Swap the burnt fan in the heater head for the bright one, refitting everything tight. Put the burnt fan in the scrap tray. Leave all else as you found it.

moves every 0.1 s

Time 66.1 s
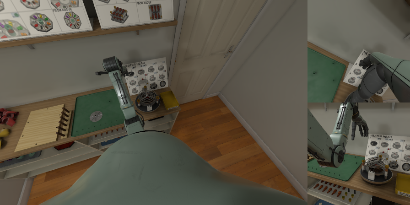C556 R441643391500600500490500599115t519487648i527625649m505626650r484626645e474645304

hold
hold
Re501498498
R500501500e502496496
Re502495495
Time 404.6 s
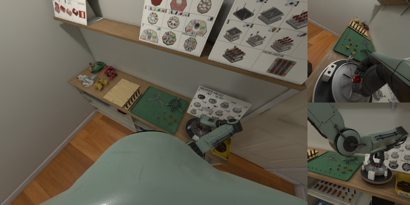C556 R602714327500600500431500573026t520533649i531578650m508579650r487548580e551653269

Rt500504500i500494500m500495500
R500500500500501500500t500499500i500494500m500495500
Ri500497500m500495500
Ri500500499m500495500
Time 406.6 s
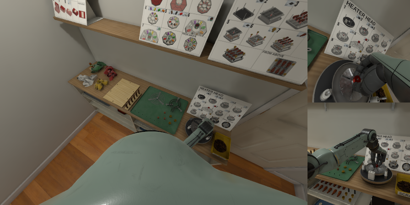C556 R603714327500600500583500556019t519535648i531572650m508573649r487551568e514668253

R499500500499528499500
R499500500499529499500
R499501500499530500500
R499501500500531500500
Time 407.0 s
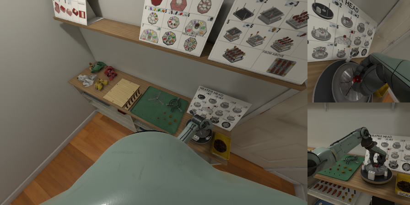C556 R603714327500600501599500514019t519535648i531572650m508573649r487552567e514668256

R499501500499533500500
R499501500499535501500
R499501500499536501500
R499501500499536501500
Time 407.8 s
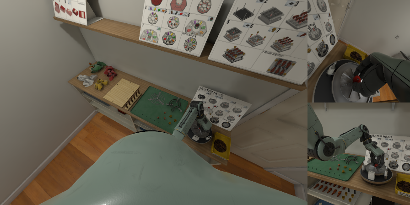C556 R603714327501600500570500429019t519535648i531572650m508573649r487552567e526661276

R499500500
Rt503511498i498492498m500496499
R499500501500500500500t503509498i498493498m500497499
hold
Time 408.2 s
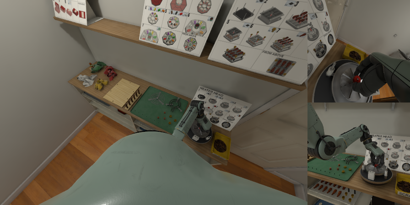C556 R602714327501600500569500427019t520534648i531573650m508573649r487552567e527660277

Rt503510498
Rt502508498i499494498m500497499
Rt501503500i500498500m500499500
R500501500500498501500t500499500i500501500m500501500
R500501500500491501500
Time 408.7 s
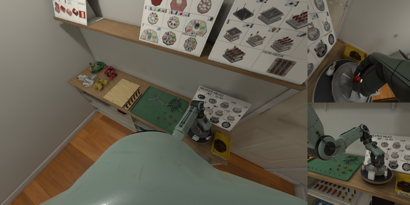C556 R603714327500600500571500430022t519533649i531574651m508574650r487552567e527660277

R500501500500482500500t500499500m500501500
R500500500500472500500t500499500i500501500m500501500
R499500500500466500500t500497500i500503500m500503500
R499499499500464499500t500496500i500507500m500507500r500498503
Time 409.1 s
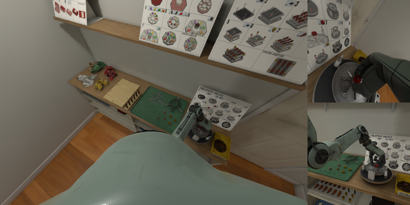C556 R602714327499600499594501466026t519531648i531577651m508577650r487552567e521665268

R499499500501463499500t500497500i500507499m500508499r500497507
R500500500501465500500t500499500i500504499m500505500r500497508
R500500500501466500500t500501500m500501500r500498507
R500500499501468499500r500499505
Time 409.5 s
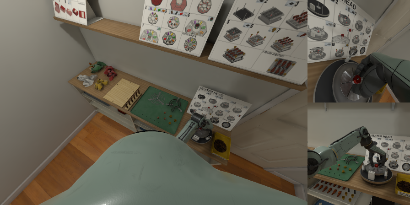C556 R602714327500600499598501519033t519530648i531582650m508583650r487548577e515668257

R500500499501470499500m500499500r500500504
R500500500501471500500
R501500500501471500500
R501500500500472500500
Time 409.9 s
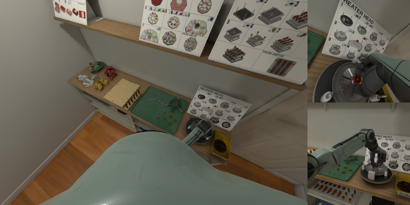C556 R603714327500600500580500560033t519530649i531582650m508582650r487548580e514668253

R500500499500472500500
R500500499501471501500
R500500500501471501500
R500500500500470500500
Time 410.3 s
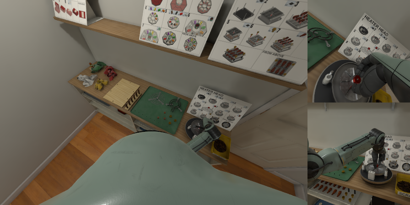C556 R602714327500600500547500588033t519530649i531582650m508582650r487548580e519668254

R500501500500468500500
R501500500500466501500
R501500500500465501500
R500500500500464501500
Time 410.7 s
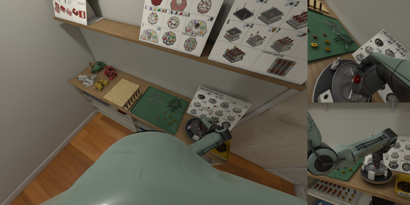C556 R602714327501600501497499600033t519530649i531582650m508582650r487548580e530664258

R500499500499463501500
R500499499499463501500
R500500500499464501500
R500500500499469501500
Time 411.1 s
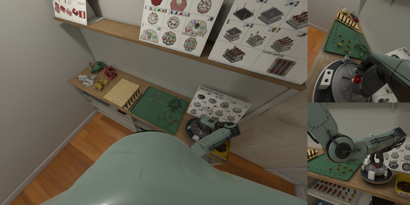C556 R602714327501600501445500584033t519530649i531582650m508582650r487549580e545657265

R500499500499475501500
R500499499500486501500
R499499500500495500500
hold
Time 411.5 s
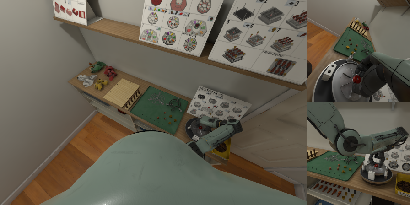C556 R602714327500600501431500572033t519530649i531582650m508582650r487549580e551653269

hold
Rt500501500m500499500
R501500500499501500500t500504500i500496500m500496500
Rt500504500m500496500
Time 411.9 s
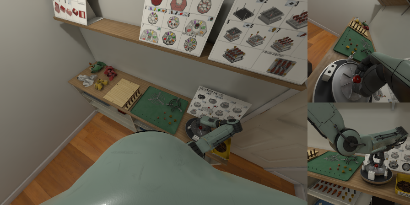C556 R603714327500600500431500573028t519533649i531580650m508580650r487549580e551653269

R500500500500501500500t500504500i500496500m500496500
Rt500504500i500496500m500496500
Rt500499500i500496500m500496500
Ri500496500m500496500
